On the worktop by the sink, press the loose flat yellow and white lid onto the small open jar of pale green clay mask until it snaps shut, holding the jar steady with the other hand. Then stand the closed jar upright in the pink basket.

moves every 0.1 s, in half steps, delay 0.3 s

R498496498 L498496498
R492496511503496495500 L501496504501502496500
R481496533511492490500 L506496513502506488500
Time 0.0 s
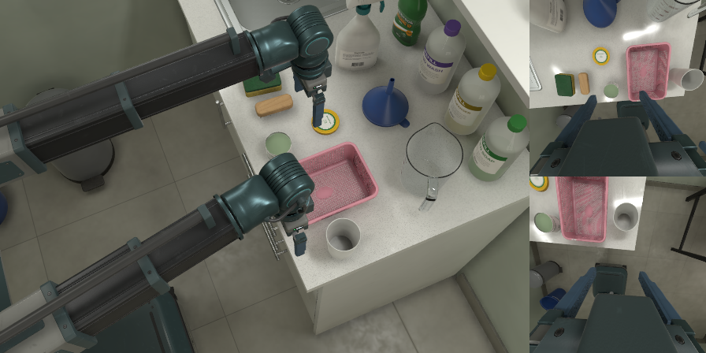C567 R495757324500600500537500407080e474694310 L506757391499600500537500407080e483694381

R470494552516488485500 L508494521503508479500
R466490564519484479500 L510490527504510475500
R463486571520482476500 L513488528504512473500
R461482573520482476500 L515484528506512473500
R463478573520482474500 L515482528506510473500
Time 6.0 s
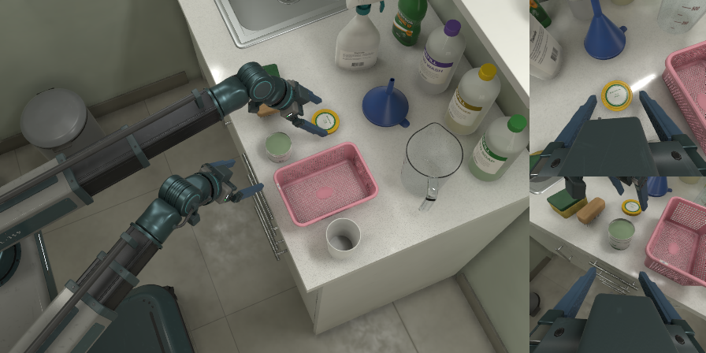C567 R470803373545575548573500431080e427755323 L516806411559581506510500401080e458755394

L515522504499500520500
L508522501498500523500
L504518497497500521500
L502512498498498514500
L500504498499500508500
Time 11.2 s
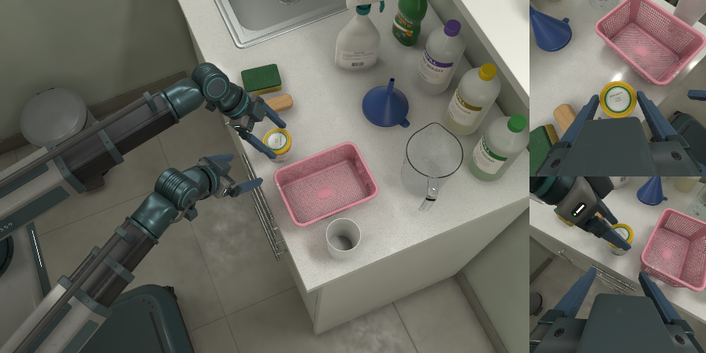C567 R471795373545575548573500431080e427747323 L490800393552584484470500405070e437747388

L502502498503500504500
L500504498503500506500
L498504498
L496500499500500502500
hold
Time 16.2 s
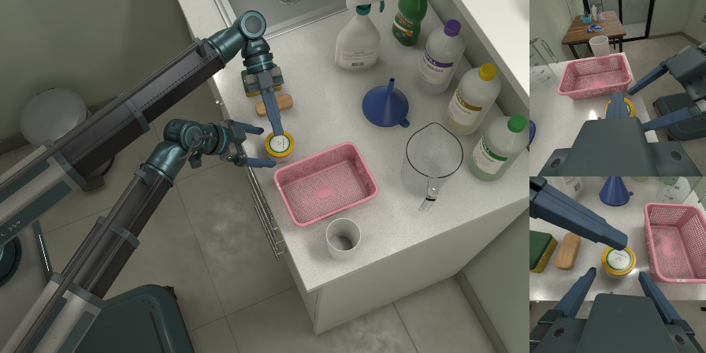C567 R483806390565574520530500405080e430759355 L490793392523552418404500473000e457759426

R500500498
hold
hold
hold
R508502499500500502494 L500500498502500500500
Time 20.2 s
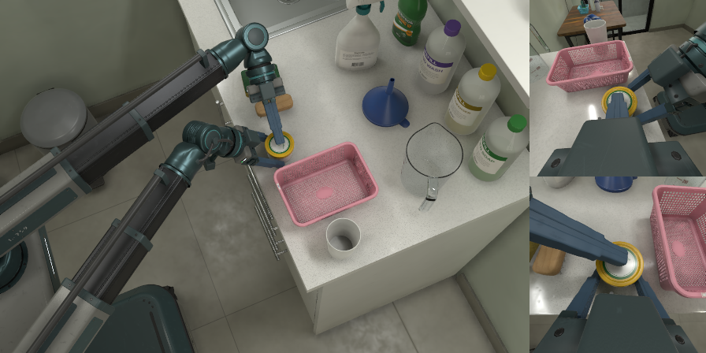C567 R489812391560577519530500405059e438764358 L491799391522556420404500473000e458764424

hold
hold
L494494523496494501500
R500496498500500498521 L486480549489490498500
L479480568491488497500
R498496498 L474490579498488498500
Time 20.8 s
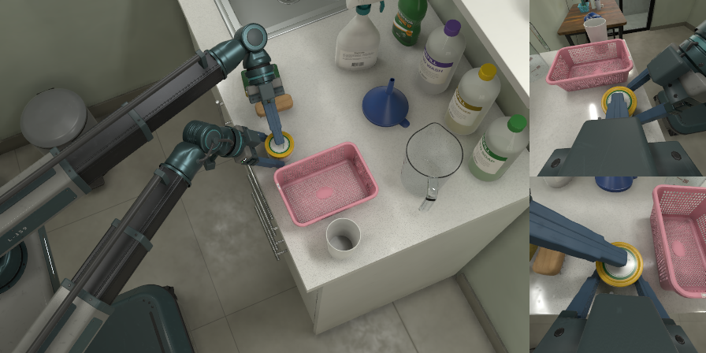C567 R489812391560577519530500405059e438764358 L491799392523557421404500472000e456764426

L473496583500488500500
L475498581500488500540
L479498572502488500540
L483498557502492500540
L489496530500496500540
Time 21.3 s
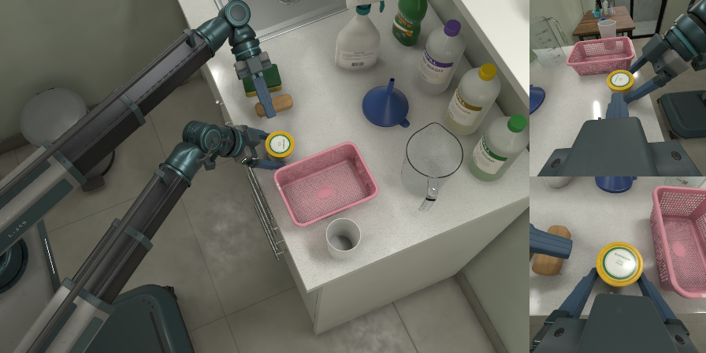C567 R489812391561577519530500405080e438764358 L485797412533552421408500462000e447764444

L497496507500498500540
L500496498500500500540
L500496498500500500540
L500496498500500500539
hold
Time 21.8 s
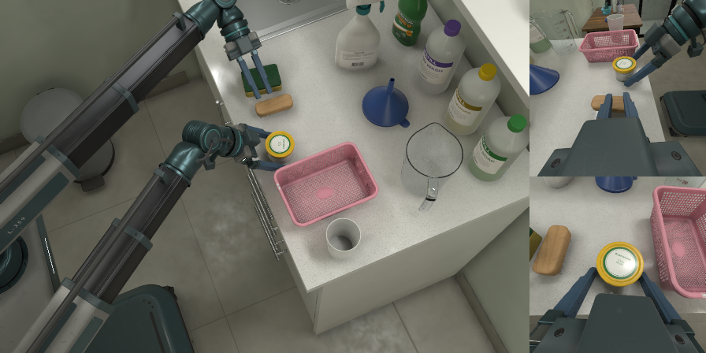C567 R489812391561577519530500405080e438764358 L482797423537552423410500457033e443764451

hold
hold
hold
hold
hold
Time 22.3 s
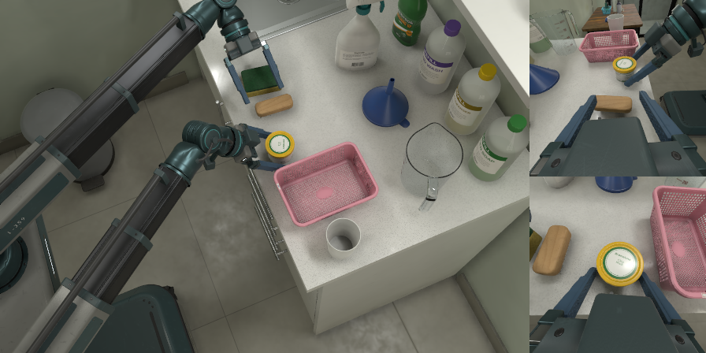C567 R489812391561577519530500405080e438764358 L482797423537552423410500457080e443764451

hold
L499496496
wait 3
R500492498 L498492498
R498478498e500482500 L498478498e500482500
R498462498e500466500 L500460498e500466500
R497448496e498458498 L499448496e500458502
R499442496e497456496 L499442496e498456502
R500444498e498456498 L498444498e498456502
R500454498e502456502 L498454498e500456500
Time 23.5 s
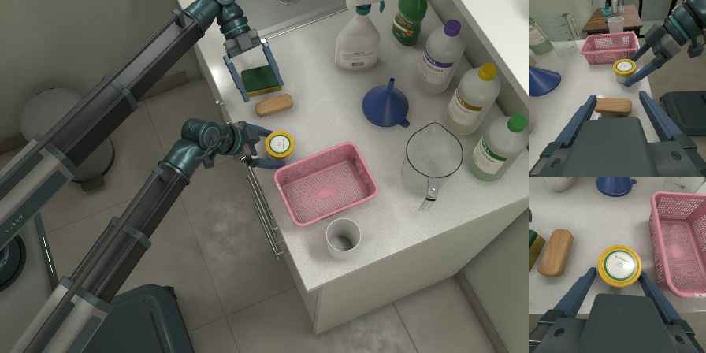C567 R488806391561577519530500405080e437758358 L482791423537552423410500457080e443758451

R500468498e504468501 L500468498e502468498
L499486496
hold
hold
hold
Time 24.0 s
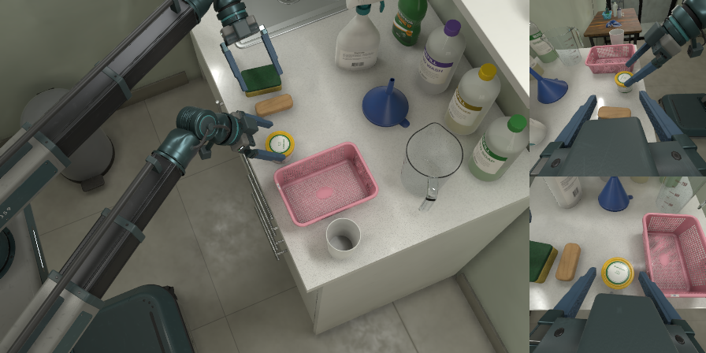C567 R489797391561577519530500405080e438748358 L482781423537552423410500457080e443748450

R498500498500514502500
R498504498501530506500
R498504500501536506500
R498502498501536504500
R498500498500534502500
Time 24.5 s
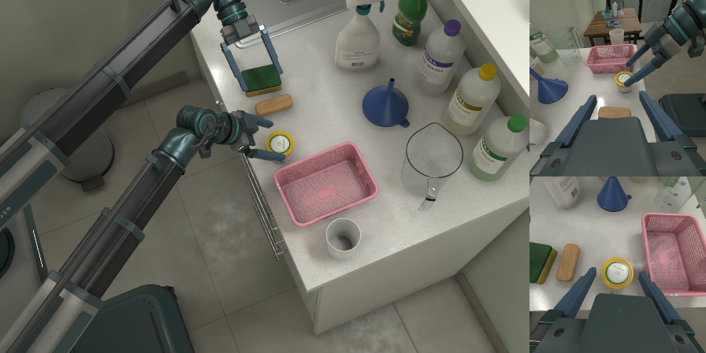C567 R488798391561578513520500402080e438748362 L482782423537553423410500457080e443748450

R500500498500534502500
R502504498499532504500
R504510497500528510500
R508518497503516518500
R511520494506506521500
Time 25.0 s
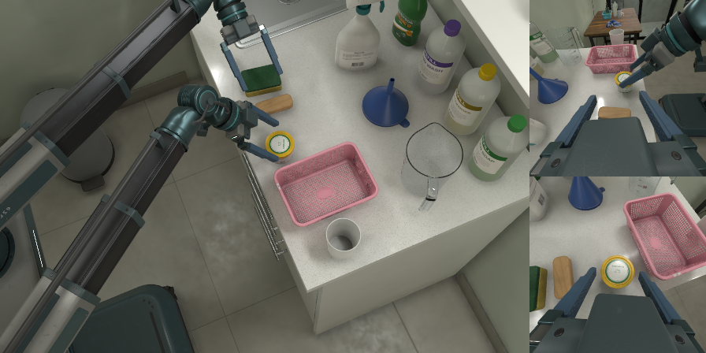C567 R489799392560580495490501400080e440749374 L482782423537552423410500457080e443749450

R511516494505500519500
R506512497505498515500
R502504498
R500498498501500504500
hold
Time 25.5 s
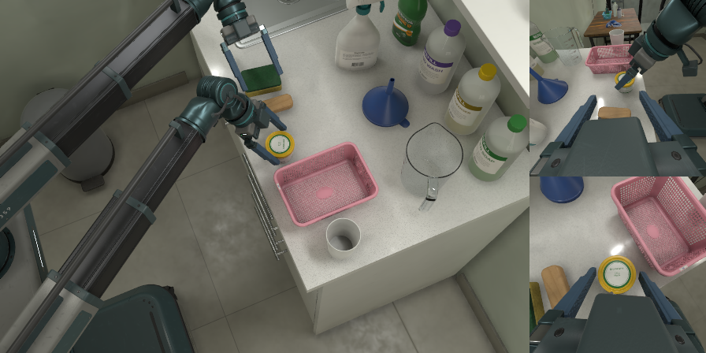C567 R491804391546588491480501402080e450749375 L482782423537552423410500457080e443749450

R500494498500500500488
R499494496
hold
hold
hold
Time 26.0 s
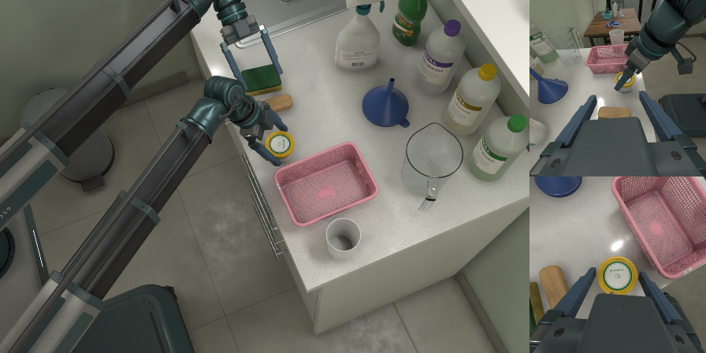C567 R491805391544590492480501402080e451749375 L482782423537552423410500457080e443749450

hold
R500496498500500500496
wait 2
R500492498 L500492498
R500480498e500484502 L500480498e500484500
R498462498e500468502 L499462496e500468500
R497448496e496458501 L497448496e498458502
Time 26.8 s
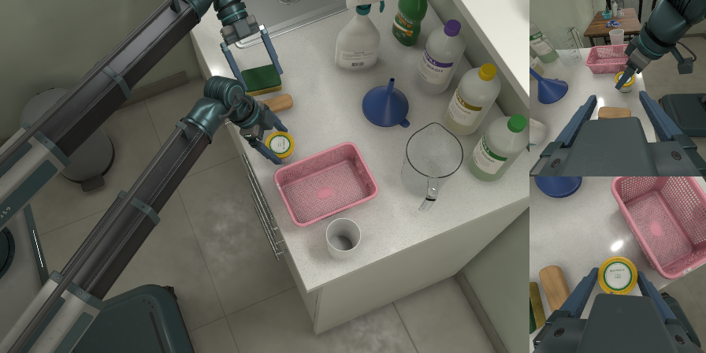C567 R491805391544590492480501402070e451748375 L482782423537552423410500457080e443748450

R497438496e492454501 L497440496e499454504
R498438498e492456501 L498438498e499456504
R498440498e496456503 L500442498e501456504
R500444498e500456500 L500448498e500456502
R499452496e506456501 L499456496e502456498
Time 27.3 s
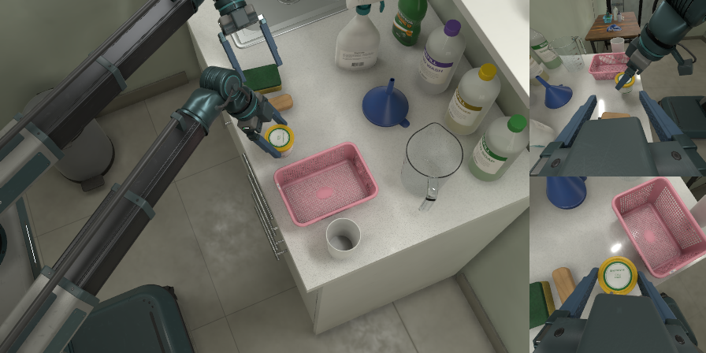C567 R491793391545589491480500402070e450737375 L482770423537551422410500457080e443737451

R499468496e508470499 L497472496e501470496
hold
hold
L500498498
hold
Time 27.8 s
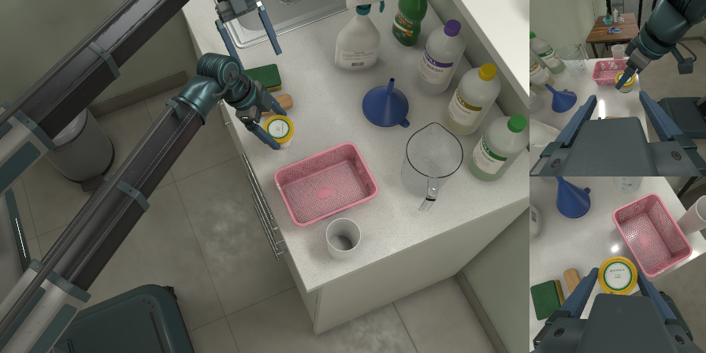C567 R491785391544590492480501402070e451728375 L482762423537553423410500457080e443728450

hold
R510496484500498500500
R524494464500494498500
R543492440499492496500
R556490422501488494500
R563490415499486494500
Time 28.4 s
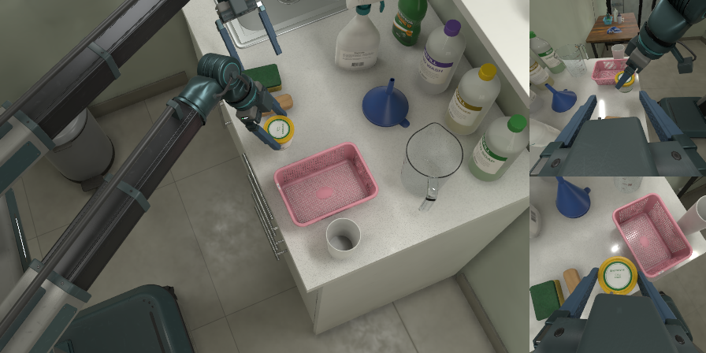C567 R493785389544590492482500402070e453728371 L482762423537553423410500457080e443728450

R565490412499486494500
R556492424499488496500
R541492441499492496500
R524492464499496496500
hold
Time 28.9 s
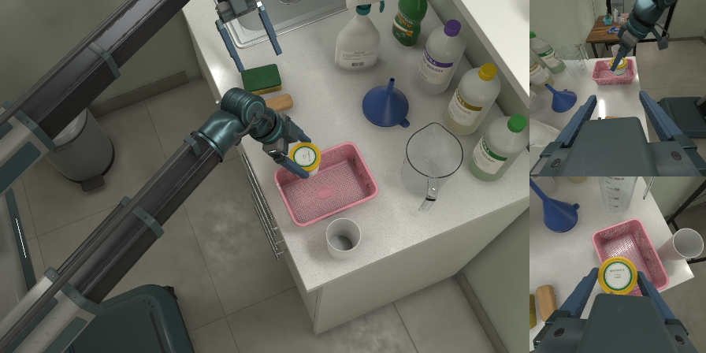C567 R510783367548587498494501400070e463728349 L482762423537553423410500457080e443728450

hold
hold
hold
hold
hold
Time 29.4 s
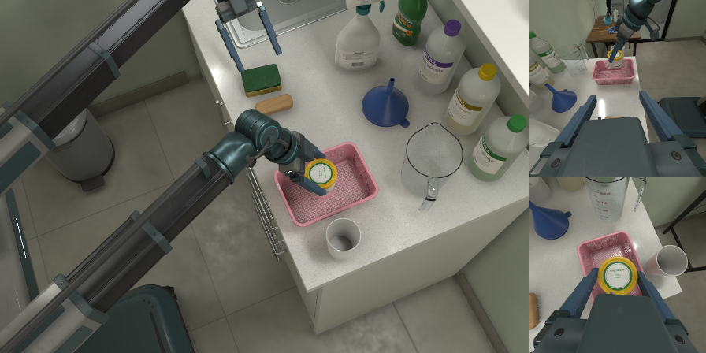C567 R513783363550587498496500400070e465728345 L482762423537553423410500457080e443728450

hold
R500498498
R500508498e502512500 L499506496e500512500
R499522496e502526500 L500522498e500526500
R497538496e504538499 L500538498e502538500
R498548498e506544501 L498548498e502544498
R500554498e511544502 L497554496e501544496
R499550496e508544501 L499550496e501544496
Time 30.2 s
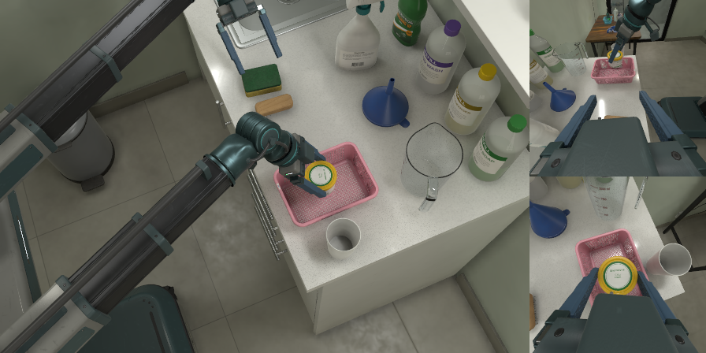C567 R513788363550587498496500400070e465733345 L482767423537553423410500457080e443733451

R497548496e504544499 L499546496e502544500
R498540498e498544500 L498536498e500544502
R498526498e494534501 L498522498e499534504
hold
hold
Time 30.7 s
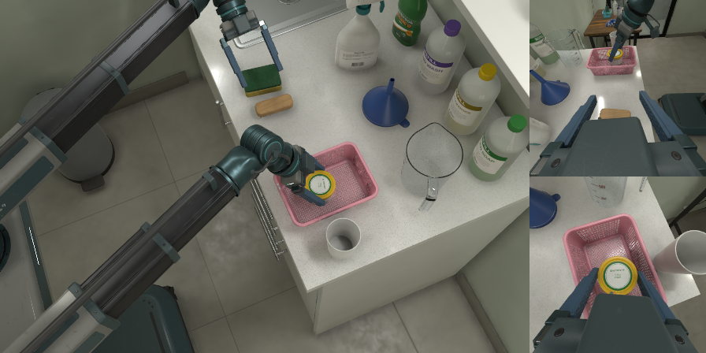C567 R513802363549587498496500400070e466746345 L482781423537553423410500457080e443746450

hold
hold
R500496498
R500498498500500502500
R498504498499500508500
R498506498500500510500
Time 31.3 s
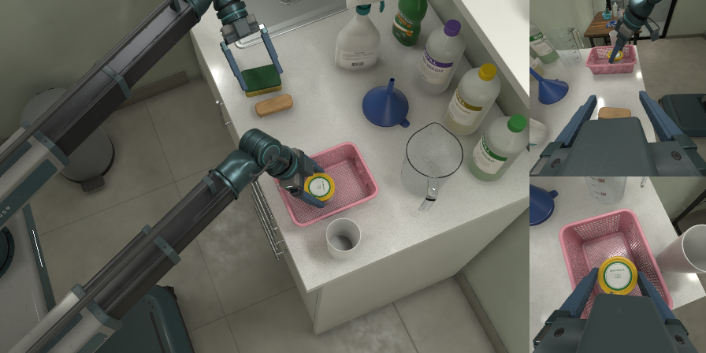C567 R513802363550587498496500400070e465748345 L482781423537552423410500457080e443748451

hold
R499500496501500504510
R497498496500500502507
hold
hold
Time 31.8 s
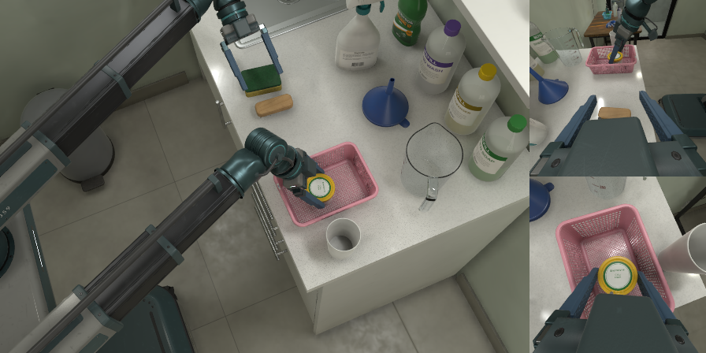C567 R513804363545589498496500400070e468748346 L482781423537552423410500457080e443748451

hold
hold
hold
hold
R500494498 L500492498
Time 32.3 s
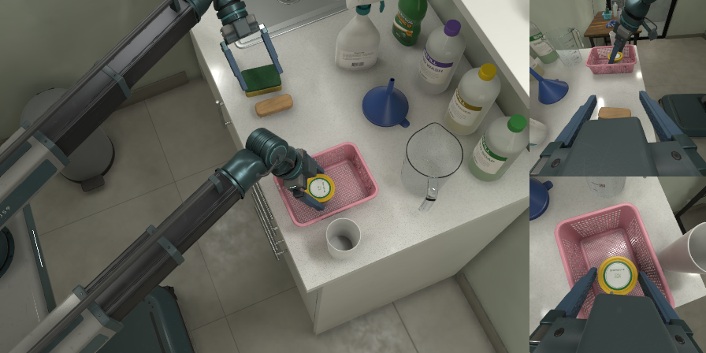C567 R513804363544590498496500400077e468748346 L482781423537552423410500457080e443748451

R500482498e502486502 L500482498e500486500
R500468498e502470500 L497466496e500470500
R498452498e498460500 L497452496e500460500
R498442498e494456499 L500440498e499456504
R500438498e494456499 L500440498e499456504
R499442496e498456498 L498444498e500456502
R499444496e500456500 L497446496e500456500
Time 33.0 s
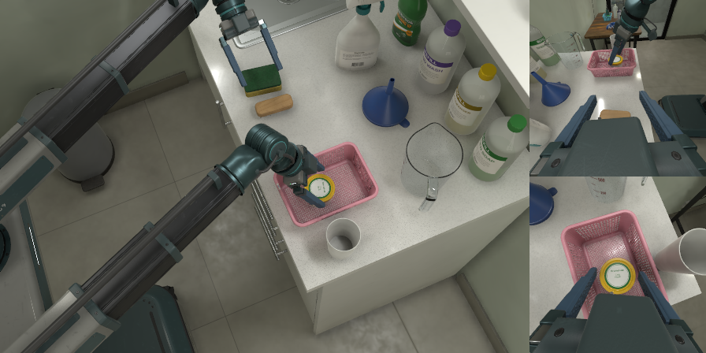C567 R513796363545589498496500400077e468740346 L482772423537551423410500457080e443740451

R499444496e502456500 L499446496e500456500
R500446498e502456500 L499448496e500456500
R498452498e506456501 L500454498e502456498
R498466498e508464501 L498468498e502464498
Re506484499
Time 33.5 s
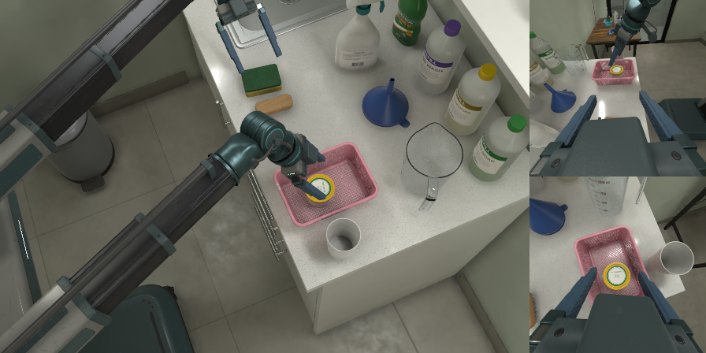C567 R513784363546589498496500400077e467727346 L482761423537551422410500457080e443727451

R500496498
hold
hold
L499494496
hold
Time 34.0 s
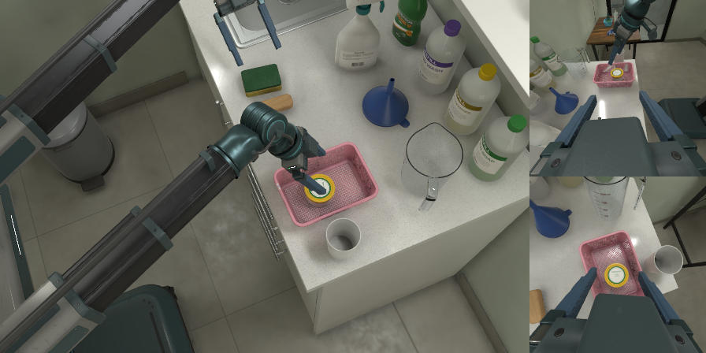C567 R513779363544590498496500400077e468723346 L482756423537552423410500457080e443723451

hold
hold
hold
hold
hold
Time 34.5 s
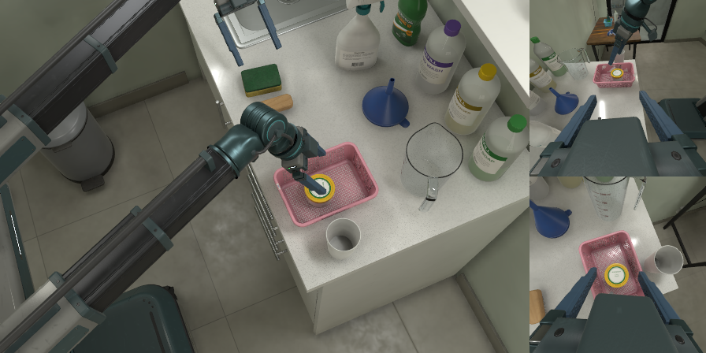C567 R513779363545590498496500400077e468723346 L482756423537552423410500457080e443723450

hold
hold
hold
hold
hold
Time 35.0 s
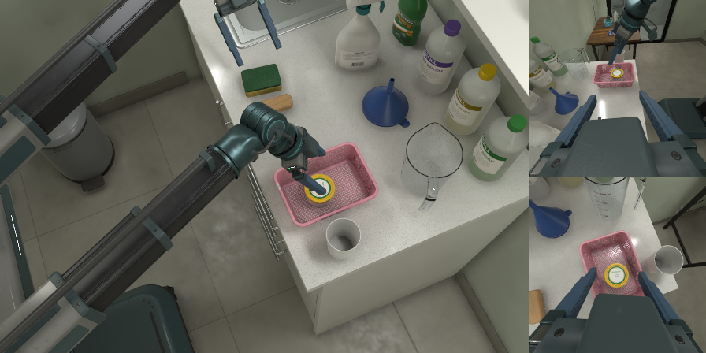C567 R513779363545590498496500400077e468723346 L482756423537552423410500457080e443723450

done
